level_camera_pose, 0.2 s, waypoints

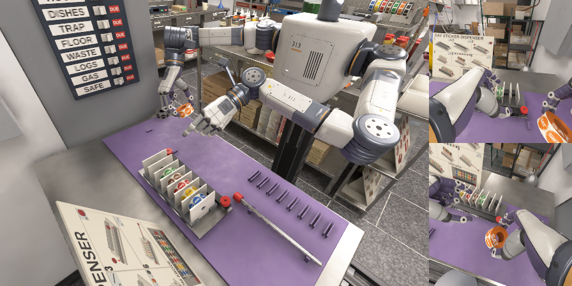R -95 382 628, 45 88 -13, -70 26 -66, 51, tips 15 12 124, 23 77 125, 7 78 126, -10 42 56, -22 42 51. L -53 376 509, -67 73 9, 35 20 92, 46, tips 15 -5 124, 15 -88 125, 6 -43 74, -10 -40 66, -21 -39 59. Base. Camera 568, 2 65 76, 100 -4 0
R476595407545588487430526434051t500500500i500500500m500500500r500500500l500500500 L487594377433573509535520592046t500500500i500500500m500500500r500500500l500500500 B500500500

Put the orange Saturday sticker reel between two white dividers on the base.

R476590400551584481424534445036t501514498i500494499m499493498 L489592380425566508528520594045m500500499l500499499
